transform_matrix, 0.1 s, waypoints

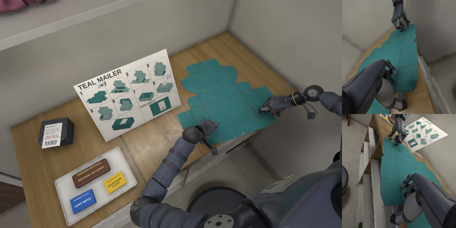R 415 -331 1, 7 11 -99, 46 88 13, 30, tips 16 15 108, 16 78 107, 6 43 75, -10 40 66, -21 39 60. L 433 -2 1, 5 -12 -99, -37 92 -13, 30, tips 15 -16 107, 16 -78 107, 6 -43 74, -10 -40 66, -22 -39 59. Base. Camera 145 311 870, 47 -19 -86, -39 -92 -1
right matrix: -0.885 0.462 0.068 0.415 0.466 0.877 0.114 -0.331 -0.007 0.133 -0.991 0.001; gripper: 0.030; thumb: 0.016 0.015 0.108; index: 0.016 0.078 0.107; middle: 0.006 0.043 0.075; ring: -0.010 0.040 0.066; little: -0.021 0.039 0.060
left matrix: -0.928 -0.369 0.053 0.433 -0.373 0.920 -0.123 -0.002 -0.004 -0.134 -0.991 0.001; gripper: 0.030; thumb: 0.015 -0.016 0.107; index: 0.016 -0.078 0.107; middle: 0.006 -0.043 0.074; ring: -0.010 -0.040 0.066; little: -0.022 -0.039 0.059
base: 0.000 0.000 0.000

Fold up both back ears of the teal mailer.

right matrix: -0.884 0.463 0.067 0.416 0.468 0.876 0.119 -0.329 -0.003 0.136 -0.991 0.000; gripper: 0.029; thumb: 0.018 0.016 0.107; index: 0.015 0.078 0.107
left matrix: -0.927 -0.370 0.054 0.433 -0.374 0.919 -0.127 -0.004 -0.003 -0.138 -0.990 0.000; gripper: 0.029; thumb: 0.017 -0.016 0.107; index: 0.015 -0.078 0.107; little: -0.021 -0.039 0.060
base: 0.000 0.000 0.001
